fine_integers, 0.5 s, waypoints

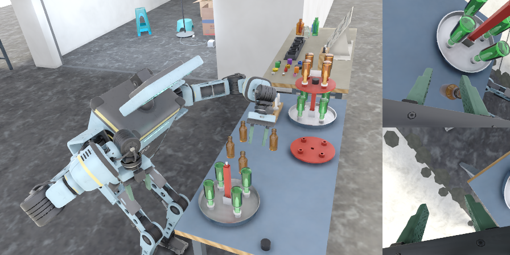R 349 -298 224, 1 0 -100, 25 97 0, 60. L 557 194 182, 10 -60 -79, -89 -41 20, 45. Base. Camera 1032 -816 995, -53 65 -54, 81 57 -11
34854,-29754,22403,4029,31098,-3,6037,55715,19446,18160,22198,-13249,5657,4511,0,0,0

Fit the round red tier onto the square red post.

34862,-29744,22418,4030,31096,2,6037,65355,35650,12040,28036,-10592,1231,4511,7,2,1
